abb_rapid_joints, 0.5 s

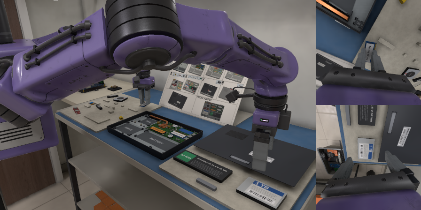R joints 130 50 29 80 98 82 -132, 555 -407 116, 0 0 -100, 87 50 0, 94. L joints 107 43 57 86 -52 -84 96, 565 273 51, 1 0 -100, -57 82 0, 20. Torso joints 700. Base. Camera 94 -742 445, 44 83 -35, 87 -48 -4
T_ROB_R: MoveAbsJ [130.2,49.7,29.2,80.3,98.0,82.2,-132.5], vmax, fine, tool0;
T_ROB_R: g_MoveTo 94.0;
T_ROB_L: MoveAbsJ [107.3,43.4,57.1,86.3,-52.0,-84.1,96.4], vmax, fine, tool0;
T_ROB_L: g_MoveTo 19.9;
Set_torso [699.6];
Set_base [0.0,0.0,0.0];

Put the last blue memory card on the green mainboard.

T_ROB_R: MoveAbsJ [130.3,49.7,29.1,80.3,98.0,82.4,-132.6], vmax, fine, tool0;
T_ROB_L: MoveAbsJ [105.3,33.1,64.0,83.5,-49.2,-89.3,74.7], vmax, fine, tool0;
T_ROB_L: g_MoveTo 13.2;
Set_torso [698.7];
